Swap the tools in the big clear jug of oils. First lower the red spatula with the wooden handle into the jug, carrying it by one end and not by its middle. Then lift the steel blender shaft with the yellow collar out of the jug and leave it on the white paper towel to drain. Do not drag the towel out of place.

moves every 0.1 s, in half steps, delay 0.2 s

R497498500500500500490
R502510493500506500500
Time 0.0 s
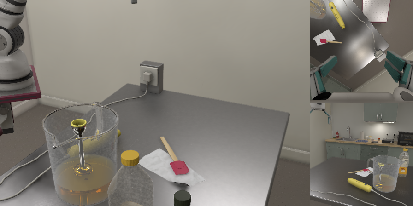C525 R477558579500600501463500593120e392509597

R509528482502516499474
R519552469500528497500
R525572458502540496460
R529584453502546496460
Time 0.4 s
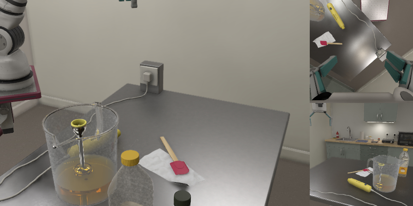C525 R479563576501600501471499596120e393510596

R529586450502546496460
R531586449501546494477
R531586449501546494484
R529588450501548494500
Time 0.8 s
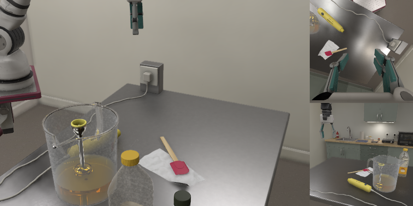C525 R486581566504600502505498600067e399513594

R529588450501548494490
R529586450501546494500
R531586449499546496493
R531586449499548496500
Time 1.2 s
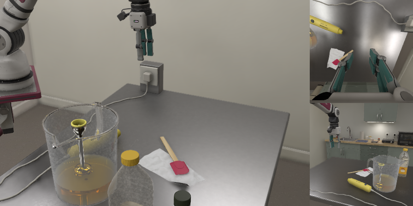C525 R492601555507600501540497592044e409519590

R530586452499548493496
R529586450499546493500
R531588449498546494500
R532586451498546494500
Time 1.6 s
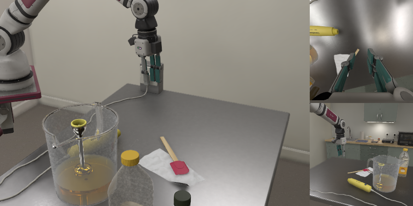C525 R499621544510599498569495572033e420529586

R530584452498546494500
R527586454499542496500
R524588463499536496500
R517576476499526496500
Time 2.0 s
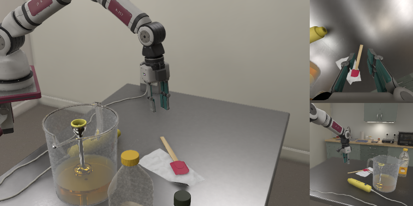C525 R506641532511599493590493544033e431543582

R507556489
R502532499
R498514501499500498500
R498502501
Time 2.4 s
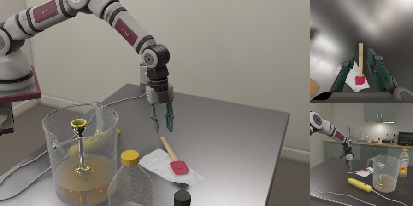C525 R509657528511599491595492529033e438556579

hold
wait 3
R498494501
hold
R498494501
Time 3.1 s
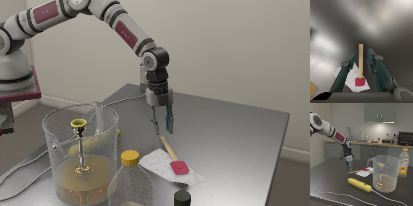C525 R509658528512599491595491529033e438557579

hold
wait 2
R498498501500500500497
R497502503
R497506503
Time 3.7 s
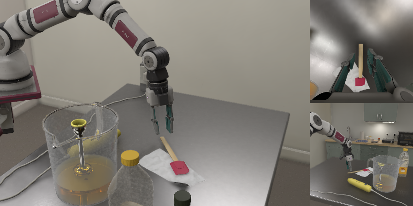C525 R509658528512599491595491529033e438557579

R498508501
R498508501500502500500
R497508503
R498506504
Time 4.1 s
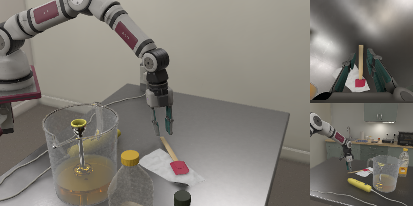C525 R509659528512599491595491529030e439557579

R500506503500500500497
R500508503
R498508501
R498508501
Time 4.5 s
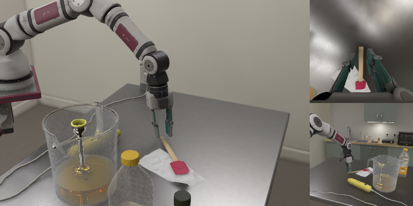C525 R509662529512599491595491528030e439559579

R498506501
R498506501
R498506501
R498508501
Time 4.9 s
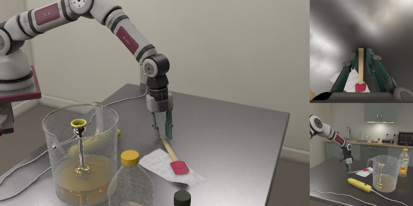C525 R509664529512599491596491528027e440560579

R498508501
R498496501
hold
hold
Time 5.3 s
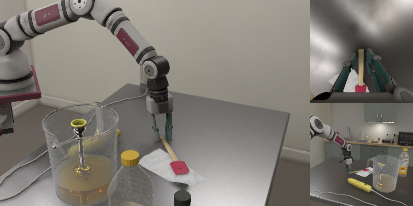C525 R509666529511599491596492528027e440561579

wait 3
R497498500500500500472
R497500500
hold
hold
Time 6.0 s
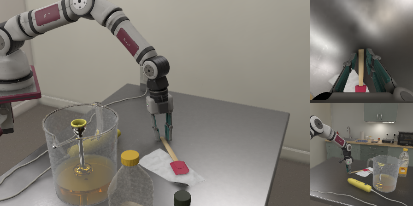C525 R509666529511599491596492528020e440561579

hold
R498474501502502499500
R500446497503506497500
R503420485506516492500
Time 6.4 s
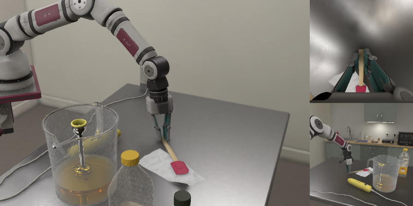C525 R509666529511599491596491528013e440561578

R504410473511526488500
R505408465515534487500
R508412462519538485500
R509416461520538483500
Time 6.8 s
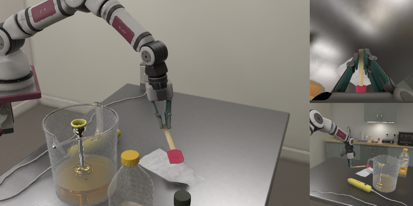C525 R510649525517598495598484513013e436554576

R508414460519538482500
R508416462517538483500
R508414462517540483500
R508416462519540485500
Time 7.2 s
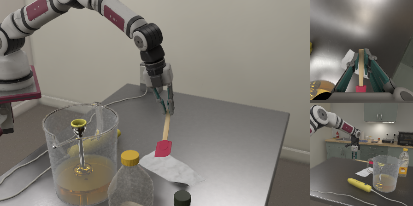C525 R513631516528596503594473481013e431549569

R509416461520538483500
R509416461519538482500
R508416462517540483500
R508414462517540483500
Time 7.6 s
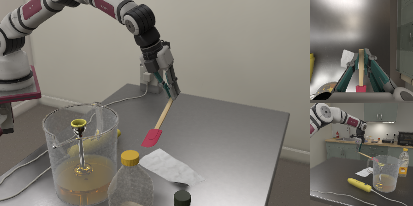C525 R515613507541591507580468450013e426547563

R508414460519538482500
R507418461519538482500
R507418461517540483500
R503418459517540483500
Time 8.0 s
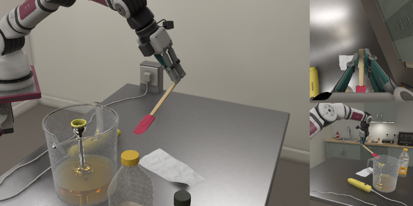C525 R517595498554584505558468425013e422546558

R497422458517538483500
R490424454516538482500
R486428455516540482500
R476432452515540480500
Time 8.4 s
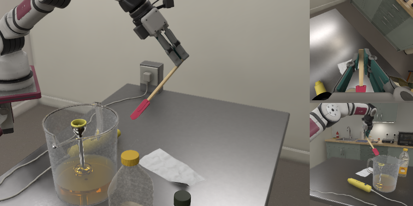C525 R518578489564577499529475408013e419546553

R468438451513540481500
R457442445513540481500
R447448442510540481500
R432460439509540480500
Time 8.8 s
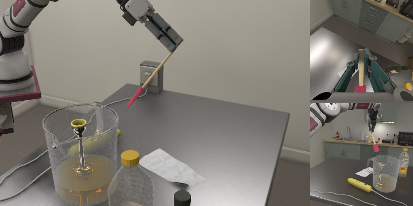C525 R512565478572568487496485401013e414540553

R422468440508540481500
R412478440504538483500
R407488444503534485500e465460524
R404498447501530486500
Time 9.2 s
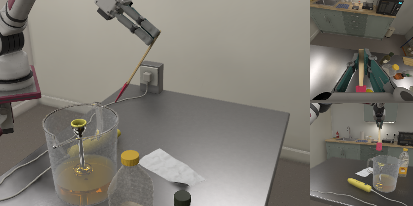C525 R497557464575558469465495406013e406530556

R408506451500524490500
R425508463499518493500
R446506475498512494500
R471502490499506498500
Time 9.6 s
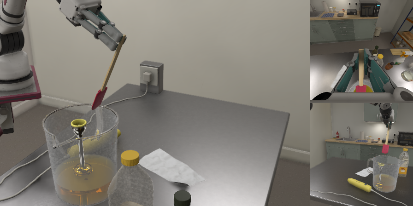C525 R478558452572552454447499415013e397522560

R489498499500502500500
hold
hold
R497518503499500498500
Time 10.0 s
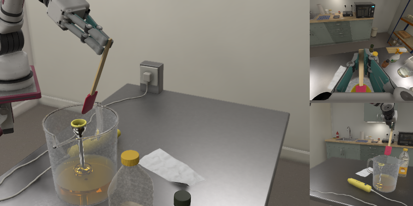C525 R472559450571550451443500418013e394520560

R494544505
R491570508497500497500
R489586509496500495500
R488596507496500495500
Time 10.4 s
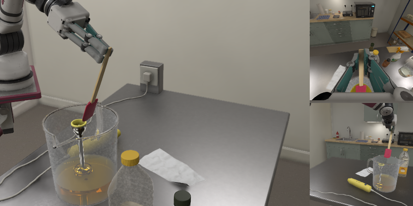C525 R472566450572549450443500418013e394520560

R486598509497500497500
R489596509497500497500e513518479
R489594509497500497500e525524480
R491578508
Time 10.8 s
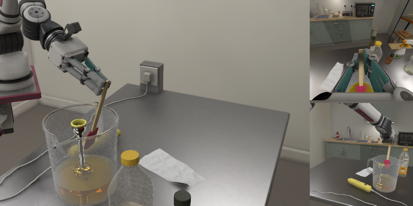C525 R469588452573546449443500418013e391521556

R492564506497500500500
R494554505
R495548504
R497538503
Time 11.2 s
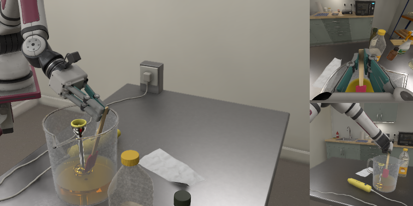C525 R468606453573544448443499418013e396526552

R498536501
R498530501
R498524501
R498512501
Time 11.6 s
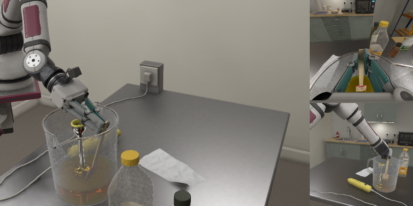C525 R468615453573544448443499418013e400531549

hold
hold
hold
hold
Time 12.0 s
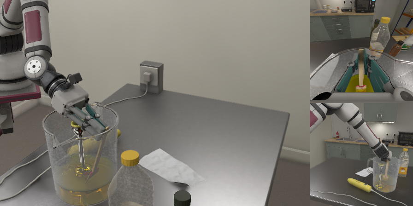C525 R468618453573544448443499418013e402533548

R498496501500500500512
hold
hold
hold
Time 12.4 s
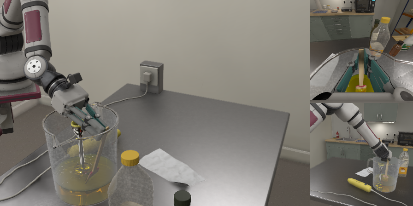C525 R468618453573544448443499418019e402533548

hold
hold
hold
R491476508504500505503
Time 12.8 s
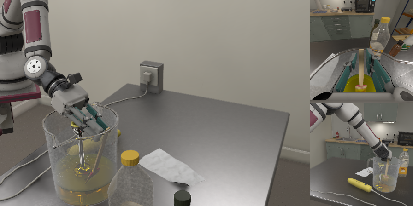C525 R468618453573544448443499418025e402533548

R484456516512500511506
R478456521518504519500
R476470525520508525505e477464532
R473480524520510525500e503476542
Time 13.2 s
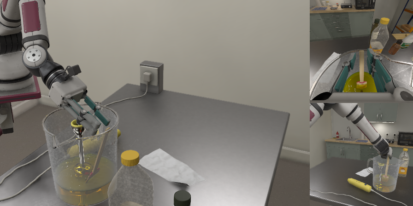C525 R466613455570551451442501418031e398529550

R473488527522512526504e524488545
R473494530523514528500
R473494530523514525505
R473496533524516527500
